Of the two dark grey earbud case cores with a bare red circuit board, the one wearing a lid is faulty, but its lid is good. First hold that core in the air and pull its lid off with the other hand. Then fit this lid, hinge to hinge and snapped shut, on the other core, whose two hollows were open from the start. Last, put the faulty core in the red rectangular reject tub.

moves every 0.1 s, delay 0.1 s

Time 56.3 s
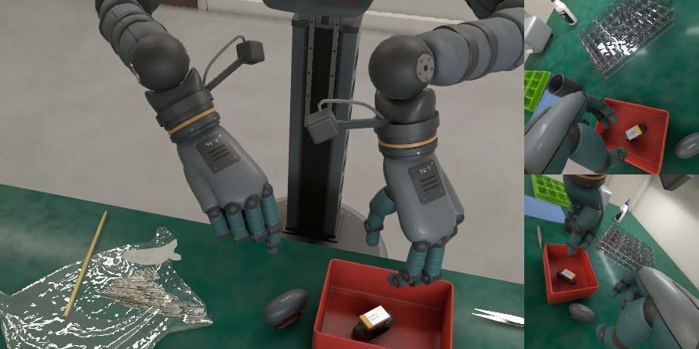C542 R498626365518598498553489416029t515517624i515577626m506544574r490540566l479539560e450592447 L535629358484597518452476584037t515480624i524427625m506427625r490460566l478461560e582585416

hold
hold
hold
hold
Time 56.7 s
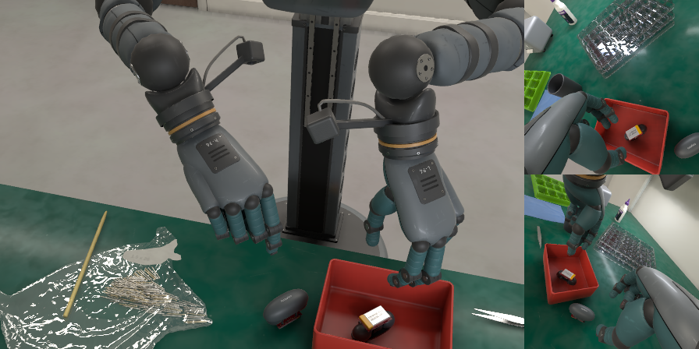C542 R498626365518598498553489416029t515517624i515577626m506544574r490540566l479539560e450592447 L535629358484597518452476584037t515480624i524427625m506427625r490460566l478461560e582585416

hold
hold
hold
hold
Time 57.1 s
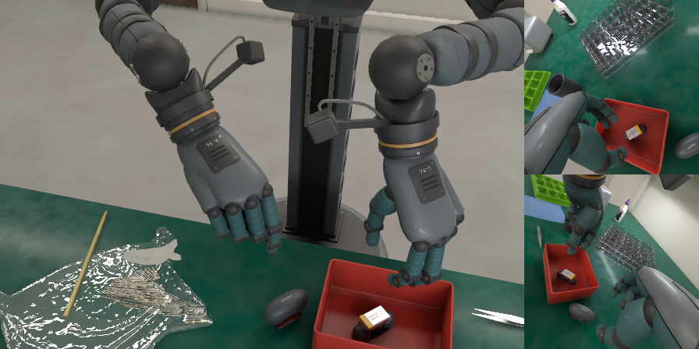C542 R498626365518598498553489416029t515517624i515577626m506544574r490540566l479539560e450592447 L535629358484597518452476584037t515480624i524427625m506427625r490460566l478461560e582585416

done
